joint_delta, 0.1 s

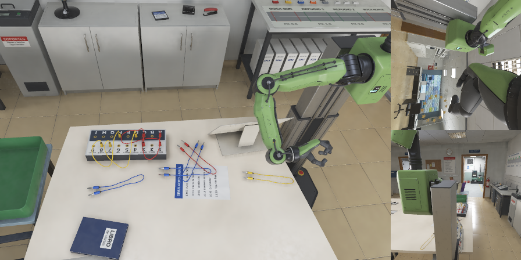R joints -28 80 94 86 3, 357 -296 483, 58 79 -19, -63 59 51, 12, tips 17 28 106, 17 67 108, 6 43 74, -10 40 66. Torso joints 880. Base. Camera 837 -1012 1358, -61 19 -77, 19 98 8

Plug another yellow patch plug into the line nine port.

R495485500473475501t499500500i500500500m500501500r500500500 B500500500
